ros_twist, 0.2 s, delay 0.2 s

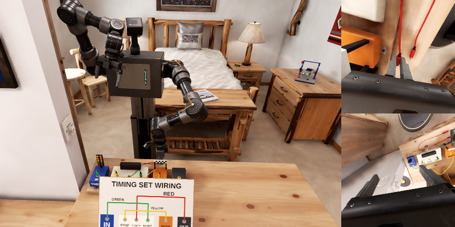R 333 -96 1380, 6 -28 -96, 13 95 -27, 110. L 396 205 877, 8 7 -99, -99 -9 -9, 12. Base. Camera 1357 320 1796, -86 -6 -51, -8 100 2

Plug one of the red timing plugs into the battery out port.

right_twist: {linear: {x: 0.000, y: 0.002, z: 0.000}, angular: {x: 0.00, y: 0.00, z: 0.00}}
right_gripper: {position: 0.110}
left_twist: {linear: {x: 0.081, y: 0.107, z: 0.080}, angular: {x: -1.13, y: 0.01, z: 0.34}}
left_gripper: {position: 0.000}
cmd_vel: {linear: {x: 0.000, y: 0.000}, angular: {z: 0.00}}
